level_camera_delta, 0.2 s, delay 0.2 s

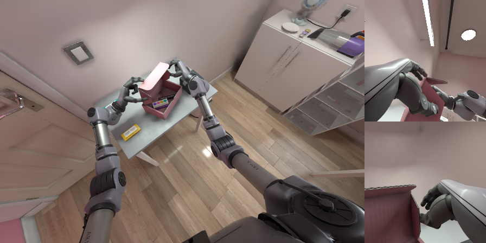R -77 509 571, -86 43 29, -1 -58 81, 18, tips 15 31 124, 22 63 125, 5 63 125, -11 40 66, -27 38 59. L -192 479 402, 96 8 28, 15 69 -71, 72, tips 16 -3 124, 24 -90 126, 5 -90 125, -11 -40 66, -27 -38 59. Base. Camera 668, 0 90 43, 100 0 0

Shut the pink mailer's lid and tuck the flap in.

R510511492500500500501t501499501i500500500m500500500r500500499l500500499 L519511493510499518499t498499500i500500500m500500500r500499500l500500499 B500500500
